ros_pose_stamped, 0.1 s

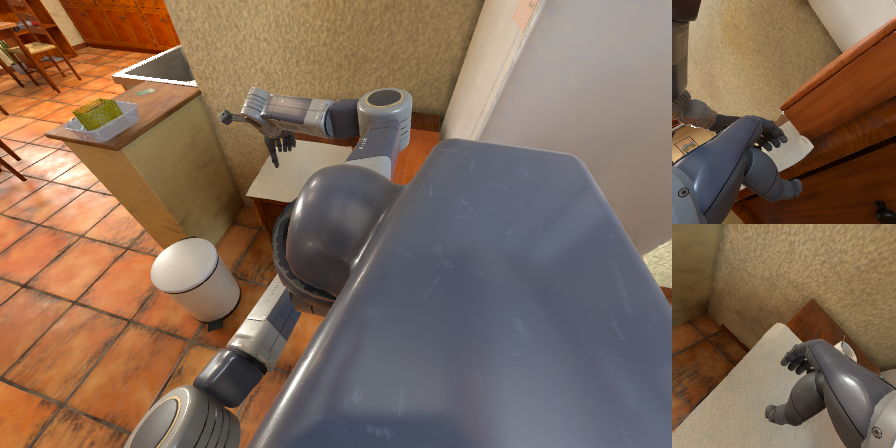R 412 -692 62, 0 -2 -100, 20 -98 2, 64, tips 15 7 125, 21 86 126, 4 86 125, -12 86 122, -28 89 109. L 190 -535 31, 10 -59 -80, -14 79 -60, 60, tips 15 -9 124, 21 -84 125, 4 -84 125, -13 -85 121, -28 -87 109. Camera 53 -79 534, 17 -62 -76, -96 -27 0
right_pose: {position: {x: 0.4118, y: -0.6918, z: 0.0622}, orientation: {x: 0.995, y: 0.102, z: 0.001, w: 0.008}}
right_gripper: {position: 0.0645}
right_thumb: {thumb_x: 0.0150, thumb_y: 0.0067, thumb_z: 0.1246}
right_index: {index_x: 0.0211, index_y: 0.0860, index_z: 0.1257}
right_middle: {middle_x: 0.0038, middle_y: 0.0864, middle_z: 0.1252}
right_ring: {ring_x: -0.0123, ring_y: 0.0862, ring_z: 0.1220}
right_little: {little_x: -0.0278, little_y: 0.0892, little_z: 0.1092}
left_pose: {position: {x: 0.1900, y: -0.5348, z: 0.0311}, orientation: {x: -0.084, y: 0.945, z: -0.316, w: 0.026}}
left_gripper: {position: 0.0600}
left_thumb: {thumb_x: 0.0154, thumb_y: -0.0090, thumb_z: 0.1242}
left_index: {index_x: 0.0208, index_y: -0.0839, index_z: 0.1253}
left_middle: {middle_x: 0.0041, middle_y: -0.0842, middle_z: 0.1255}
left_ring: {ring_x: -0.0128, ring_y: -0.0850, ring_z: 0.1214}
left_little: {little_x: -0.0278, little_y: -0.0865, little_z: 0.1093}

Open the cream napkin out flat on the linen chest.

right_pose: {position: {x: 0.4116, y: -0.6922, z: 0.0590}, orientation: {x: 0.995, y: 0.103, z: 0.001, w: 0.008}}
right_thumb: {thumb_x: 0.0150, thumb_y: 0.0068, thumb_z: 0.1246}
right_index: {index_x: 0.0210, index_y: 0.0862, index_z: 0.1257}
right_middle: {middle_x: 0.0038, middle_y: 0.0865, middle_z: 0.1252}
right_ring: {ring_x: -0.0123, ring_y: 0.0863, ring_z: 0.1220}
right_little: {little_x: -0.0278, little_y: 0.0885, little_z: 0.1094}
left_pose: {position: {x: 0.1900, y: -0.5349, z: 0.0310}, orientation: {x: -0.084, y: 0.945, z: -0.316, w: 0.026}}
left_gripper: {position: 0.0596}
left_thumb: {thumb_x: 0.0151, thumb_y: -0.0086, thumb_z: 0.1239}
left_index: {index_x: 0.0216, index_y: -0.0835, index_z: 0.1253}
left_middle: {middle_x: 0.0041, middle_y: -0.0844, middle_z: 0.1255}
left_little: {little_x: -0.0284, little_y: -0.0862, little_z: 0.1095}
